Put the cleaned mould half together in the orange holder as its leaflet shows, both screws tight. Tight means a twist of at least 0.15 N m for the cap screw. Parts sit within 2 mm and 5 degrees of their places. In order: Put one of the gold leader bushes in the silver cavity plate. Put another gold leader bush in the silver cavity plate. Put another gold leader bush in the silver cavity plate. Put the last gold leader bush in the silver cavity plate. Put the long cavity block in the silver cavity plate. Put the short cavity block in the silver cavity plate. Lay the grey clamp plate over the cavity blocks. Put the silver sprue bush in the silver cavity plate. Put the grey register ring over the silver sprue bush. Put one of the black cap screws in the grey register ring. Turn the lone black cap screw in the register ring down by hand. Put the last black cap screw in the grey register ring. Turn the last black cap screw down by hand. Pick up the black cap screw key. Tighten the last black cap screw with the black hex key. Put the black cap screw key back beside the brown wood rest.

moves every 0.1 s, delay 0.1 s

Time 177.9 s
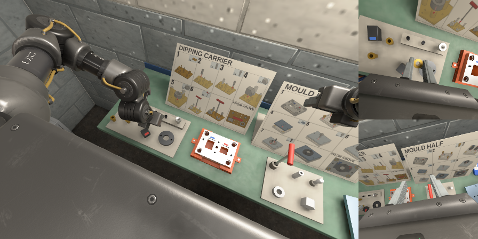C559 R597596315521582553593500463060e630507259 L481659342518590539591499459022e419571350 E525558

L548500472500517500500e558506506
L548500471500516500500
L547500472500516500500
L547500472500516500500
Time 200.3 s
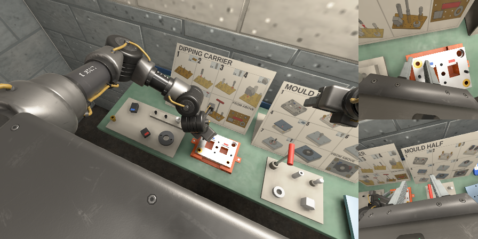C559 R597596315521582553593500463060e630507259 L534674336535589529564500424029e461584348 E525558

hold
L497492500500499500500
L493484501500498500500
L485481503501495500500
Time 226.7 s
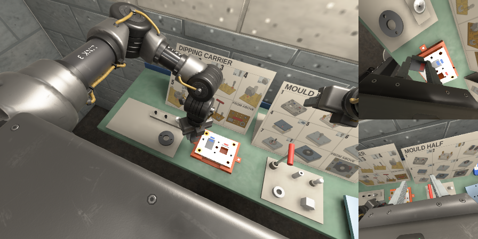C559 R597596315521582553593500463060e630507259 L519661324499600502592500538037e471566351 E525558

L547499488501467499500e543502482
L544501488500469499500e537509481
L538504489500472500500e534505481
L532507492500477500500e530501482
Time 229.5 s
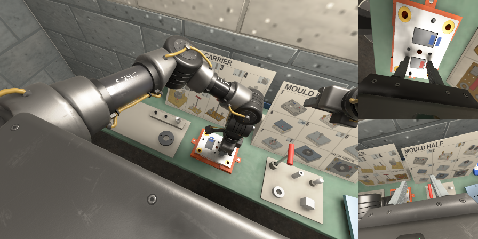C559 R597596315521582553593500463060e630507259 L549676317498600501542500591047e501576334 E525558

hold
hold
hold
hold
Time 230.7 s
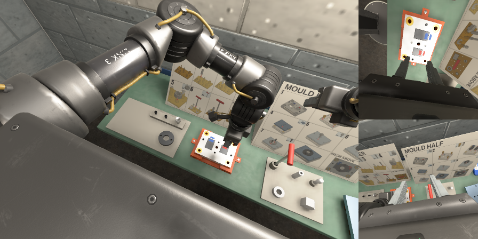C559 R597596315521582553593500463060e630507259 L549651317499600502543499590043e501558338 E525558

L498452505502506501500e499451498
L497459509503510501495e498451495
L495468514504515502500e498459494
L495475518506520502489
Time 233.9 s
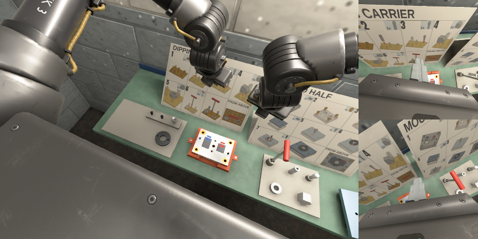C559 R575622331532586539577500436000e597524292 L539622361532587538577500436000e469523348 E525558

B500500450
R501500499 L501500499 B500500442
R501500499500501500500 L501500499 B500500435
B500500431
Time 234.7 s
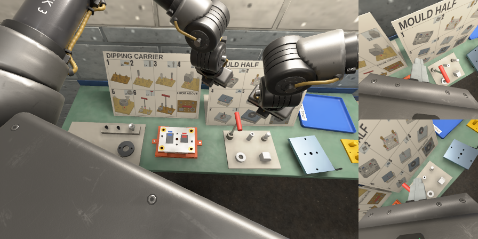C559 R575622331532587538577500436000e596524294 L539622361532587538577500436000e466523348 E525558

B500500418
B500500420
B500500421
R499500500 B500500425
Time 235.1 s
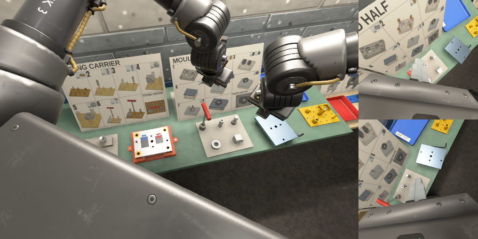C559 R575622331532587538577500436000e596524294 L539622361532587538577500436000e466523348 E525558

L499500500 B500500429
B500500434
B500500441
B500500449
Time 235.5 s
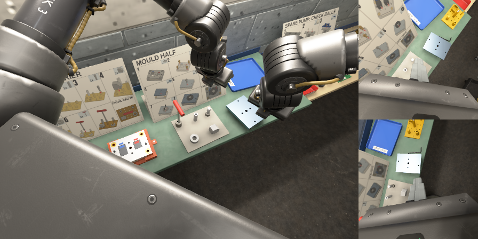C559 R575622331532587538577500436000e596524293 L539622361532587538577500436000e467523348 E525558

R498499500 B500500457
L498500500 B500500465
B500500474
R499500501 L498500500 B500500484
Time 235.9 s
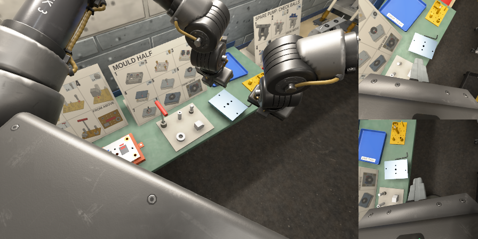C559 R575622331532587539577500436000e597524293 L539622361532587539577500436000e469523349 E525558

R498500501500499500500 L498500500
L498499501
hold
hold
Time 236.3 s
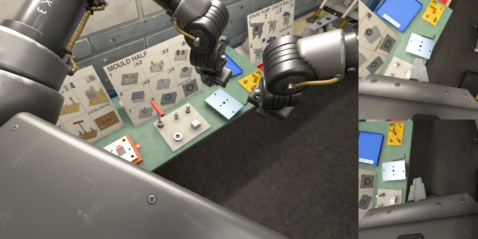C559 R575622331532587539577500436000e598524291 L538622361532587538577500436000e470523349 E525558

hold
hold
R501506507500501500500 L502505506500501500500
R501513515500502500500 L502511514
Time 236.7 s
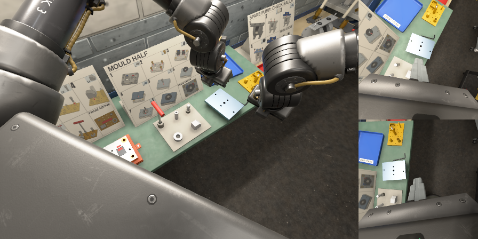C559 R575622331532587539577500436000e598524292 L539622362532587538577500436000e469523349 E525558

R501520523500503500500 L503516522500502500500e492523508
R501524529500503500500 L504520528500503500500e489531510
R501530535500504500500 L505526534500504500500e493531508
R502534539500504500500 L506529537500504500500e499529505
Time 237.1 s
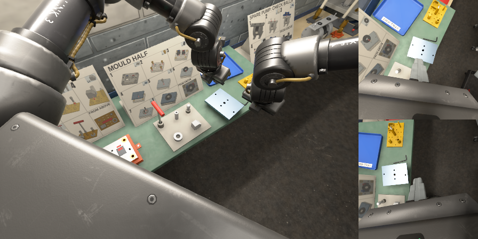C559 R575631342533587537574500433000e595532294 L540629371533587537575500433000e467532352 E525558

R502536537501504500500 L507530538500504500500e500534504
R502535533501504500500e484542507 L507530537500504499500e502536503
R502534526501503500500e488544504 L505531533501504499500e504533501
R501534520501502500500e490543501 L505531528501503499500e508533499
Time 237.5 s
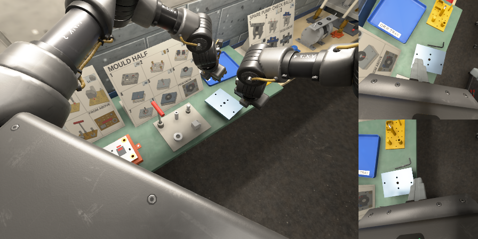C559 R576646357536587534570500428000e588548298 L543642387535587535571500429000e467546353 E525558

R500533512501501500500e490537500 L504530520501502500500e507534497
R500531506e492532498 L503529513e506532496
R500529502e495530497 L502530507500501500500
R500525500e496525497 L501528504
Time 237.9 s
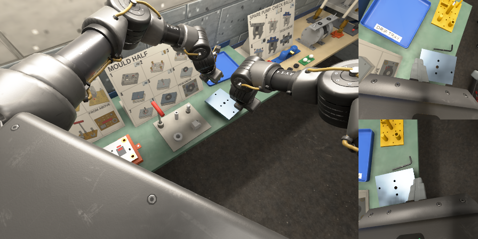C559 R577660362536587534568500427000e583564299 L544656395536587534569500427000e470560352 E525558

R500520500 L500525501
R500514500 L501521500
R499509499 L500518499
R500504500 L500512500
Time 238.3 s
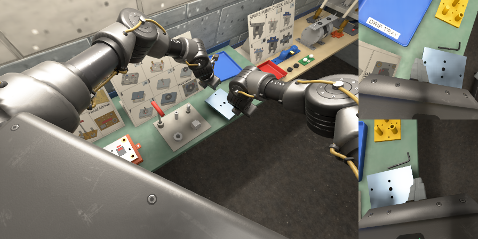C559 R577668361536587534569500427000e581572297 L545666396536587534568500427000e473569350 E525558

R500501500 L500507500
hold
L500501499
hold
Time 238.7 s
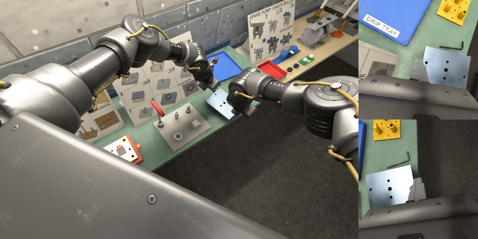C559 R577669362536587535569500427000e581573297 L545669396536587534568500427000e474572349 E525558

hold
hold
hold
R499508501500501500500 L500508499
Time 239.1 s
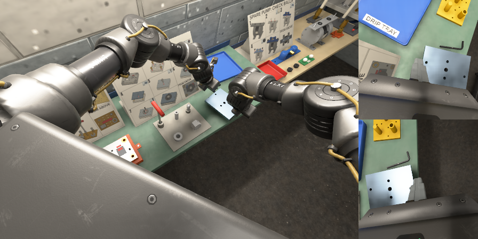C559 R577669362536587535569500427000e581573297 L545669396536587534568500427000e474572349 E525558

R498516502e490519497 L500516498
R497519502e490521496 L500519498
R499515501 L500514500501500499500
R498509502500500500500 L502508497
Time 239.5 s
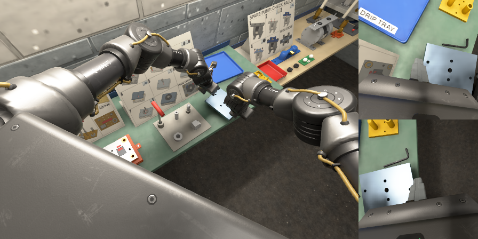C559 R576675362537587534568500427000e578579296 L545675396536587534568500427000e476576348 E525558

R496503503 L504502495
R494499505 L505500494
R494499505 L505500494
R493499507e491505499 L507500492
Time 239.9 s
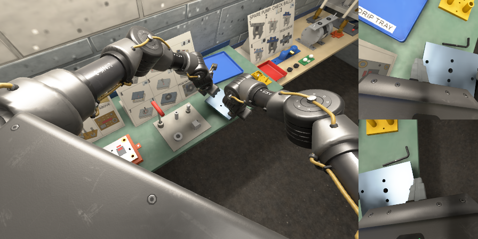C559 R575676363537587533568499426000e574581296 L545676395536586535569501427000e476578347 E525558

R491499508e492505499 L509500491
R491499508e494503499 L509500490
hold
hold
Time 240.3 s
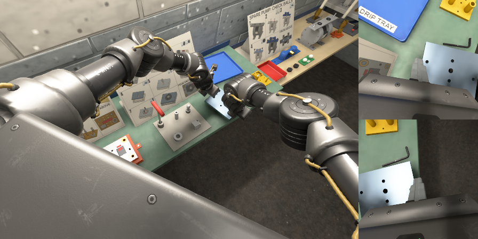C559 R575677364538587532567497426000e572583296 L545676395535586537569503428000e477578347 E525558

hold
R490495508 L510497490
R490491508 L510493490
R490486507 L510487490
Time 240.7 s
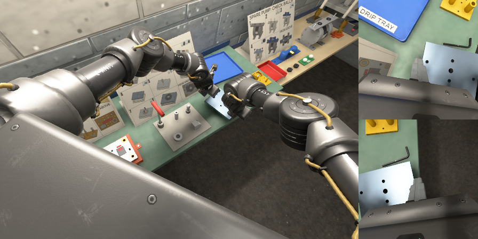C559 R575677363538587531567497426000e572583295 L545676395534586537570503428000e477578346 E525558

R491479506 L510481489
R491474505 L510476487
R491472504 L510473487
R490471504503499502500 L509472486498502497500
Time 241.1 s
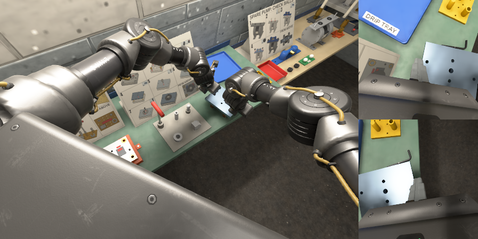C559 R575670363538587531567497426000e575579296 L545671394534587537570503428000e475573348 E525558

R489471503503498502500 L508471485498501497500
R488470501503497502500 L506470482498500497500
R487468499503496502500 L504469479498499497500
R486466496503494502500 L502467475498498497500e489475506
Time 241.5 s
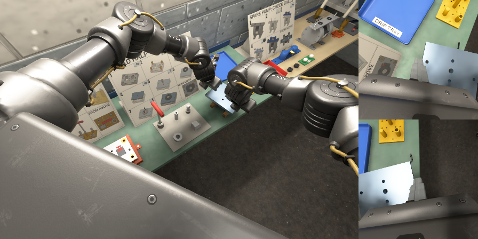C559 R574661361538587532569496428000e580572297 L543661392533587538572503430000e471566350 E525558

R484465493503493503500 L499466471498497496500e487474506
R484464491503493503500 L498465468498495496500
R482464490503492503500e514471500 L496464466498494497500
R482464490503491502500e509460501 L496463467498495497500
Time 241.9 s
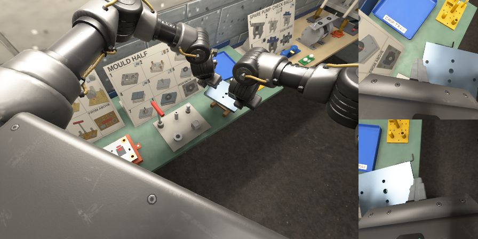C559 R572648357535587535575497434000e588563297 L538649384529587541578504437000e466556353 E525558

R481464489503491503500e507457500 L496465466498495496500
R480464489503491503500e506460498 L495465466498494496500
R480465488503491503500e503459497 L496465466498494496500
R481466489503491503500e503463496 L497465467498494496500
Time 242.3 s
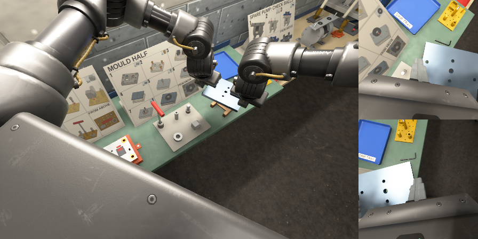C559 R568636351530587539583497444000e593547296 L532636374524586544584504447000e462546354 E525558

R481468490503492503500 L498467469498494496500
R481472491503493503500 L500471472498496497500
R482475493502494503500e500478496 L502475476499497497500
R484480496502495503500e498477496 L504481481499498496500
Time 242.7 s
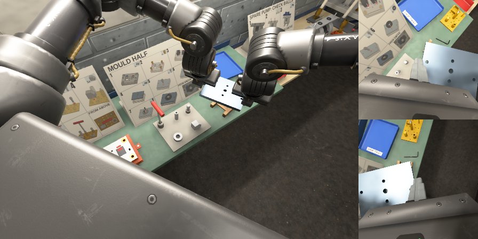C559 R565626345526587542588497452000e594536295 L527626365520587546589504455000e463537353 E525558

R485485499503496503500e497481497 L506485485499499496500
R486490501e498489498 L508489488
R486492501 L509491490
L510493492498501496500
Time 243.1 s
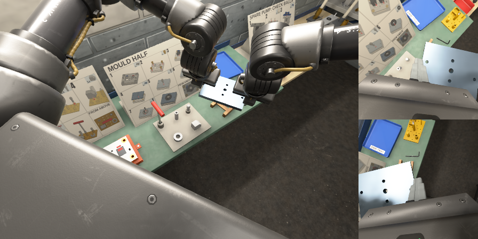C559 R564622344525587543589496455000e594529294 L525622362518587547591504458000e465533352 E525558

hold
hold
hold
B500500502
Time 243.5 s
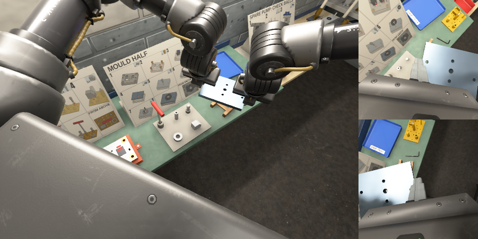C559 R564622343525587543589496455000e593528294 L525622362518587546591504458000e464532352 E525558

B500500509
B500500519
B500500530
R485494504 B500500540
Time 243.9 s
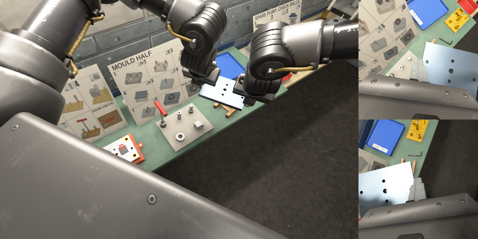C559 R564622343525587543589496455000e593528293 L525622362518587546591504458000e465532352 E525558

R484494504502498504500 L507494493 B500500549
B500500557
B500500563
L510494492 B500500569
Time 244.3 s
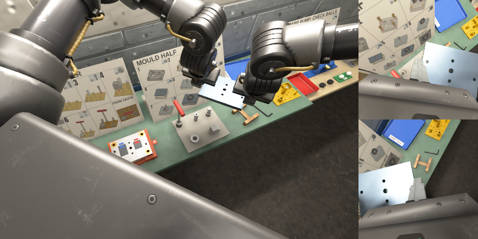C559 R564622344524587543590496456000e595528291 L525622362518587546591504458000e467532352 E525558

R486494502 B500500574
B500500578
B500500580
R486494503 L509493492 B500500581
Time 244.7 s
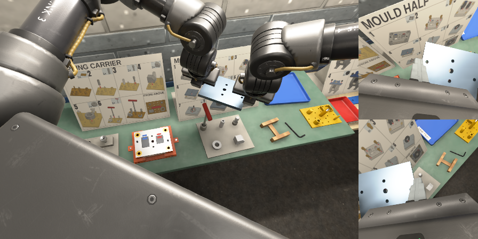C559 R564622344525587543590496456000e595528290 L524622362517587546591504458000e468533353 E525558

L510493492 B500500581
B500500580
B500500576
B500500571
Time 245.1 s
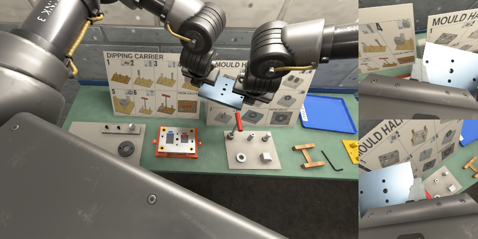C559 R564622344525587543590496456000e595529291 L524622362518587546591504458000e468532353 E525558

B500500565
B500500559
R489494501 B500500552
L512494491 B500500543
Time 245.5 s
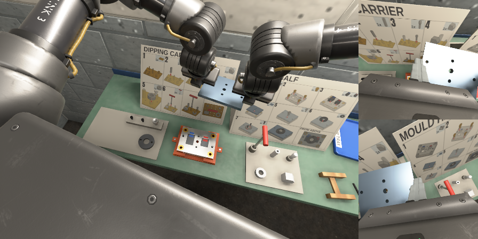C559 R564622344525587543590496456000e595529291 L524622362518587546591504458000e467532352 E525558

B500500533
L513494492 B500500524
R490494501 B500500515
R490494501 L513493491 B497500505
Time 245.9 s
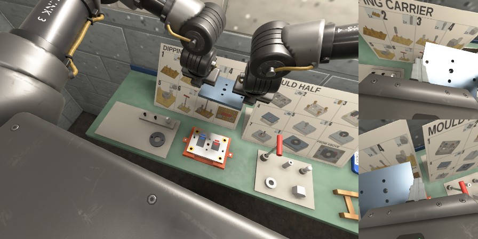C559 R564622344525587543590496456000e594529293 L525622362518587546591504458000e465533352 E525558

B487500500
R488494501503499503500 L512493491 B473500499
R486492498 B466500500
B470500500
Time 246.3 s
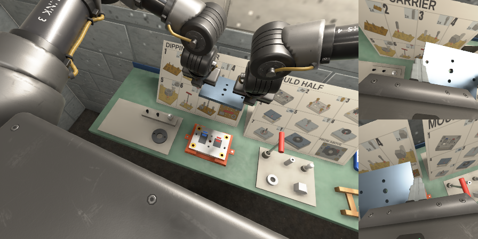C560 R564623342525587542590496456000e593528292 L524623361517587546591504458000e463532350 E525558

B483500500
hold
hold
hold
